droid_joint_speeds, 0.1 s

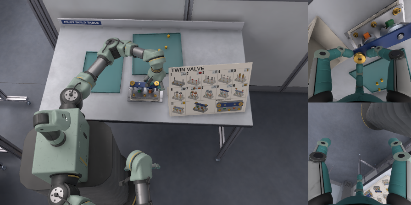R joints 105 37 -77 126 -111 125 139, 355 -140 185, 0 0 -100, 0 100 0, 142, tips 0 -82 147, 71 41 147, -71 41 147. L joints 77 62 -60 105 -145 141 161, 453 376 102, -1 -2 -100, -99 10 0, 34, tips 0 25 133, 22 -12 132, -22 -13 133. Torso joints 331. Base. Camera 412 -413 1436, 1 45 -89, 100 -7 -2

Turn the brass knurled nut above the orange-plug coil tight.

[0.00, 0.00, 0.00, 0.00, 0.00, 0.00, 0.00, 0.00, 0.000, 0.000, 0.000, 0.000, 0.000, 0.000, 0.000, 0.000, 0.000, 0.00, 0.00, 0.00, 0.00, 0.00, 0.00, 0.00, 0.76, 0.000, 0.000, 0.000, 0.000, 0.000, 0.000, 0.000, 0.000, 0.000, 0.000, 0.000, 0.000, 0.00]
